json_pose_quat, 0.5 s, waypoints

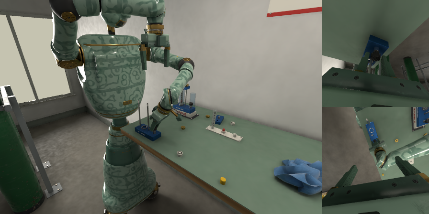R 412 15 384, 0 0 -100, 0 100 0, 110. L 381 19 68, -44 -12 -89, 27 -96 0, 35. Base. Camera 925 -401 467, -70 60 -39, 65 76 -1
{"right": {"position": [0.412, 0.015, 0.384], "rotation": [0.002, 0.000, -1.000, 0.000], "gripper": 0.110}, "left": {"position": [0.381, 0.019, 0.068], "rotation": [0.030, 0.963, 0.135, -0.233], "gripper": 0.035}, "base": [0.000, 0.000, 0.000]}

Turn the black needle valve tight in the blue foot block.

{"right": {"position": [0.411, 0.015, 0.384]}, "left": {"position": [0.380, 0.020, 0.068], "rotation": [0.150, 0.741, 0.630, -0.177]}}
